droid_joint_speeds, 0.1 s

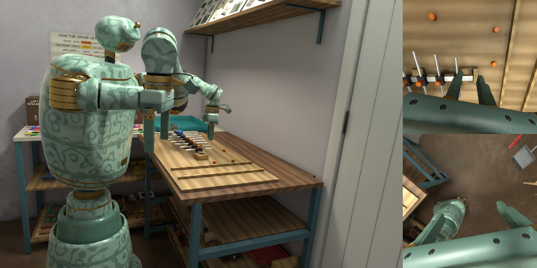R joints 97 -24 59 114 9 163 16, 412 -390 271, 0 0 -100, 0 -100 0, 110. L joints 116 59 -111 112 123 -95 95, 471 290 125, -1 0 -100, 26 -97 0, 30. Torso joints 251. Base. Camera 597 -1003 440, -13 97 -23, 99 14 6

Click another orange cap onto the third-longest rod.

[0.00, 0.00, 0.00, 0.00, 0.00, 0.00, 0.00, 0.00, -0.31, -0.59, 0.06, -0.52, -0.15, 0.25, -0.02, 0.73, 0.000, 0.000, 0.000, 0.00]
